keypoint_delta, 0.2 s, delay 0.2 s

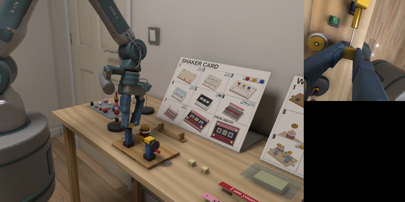R -80 350 784, -7 95 -31, -74 -26 -62, 23. Base. Camera 1245, 1 32 95, 100 -2 0

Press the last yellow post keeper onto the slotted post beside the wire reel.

R499500485483496494517509522 B500500500
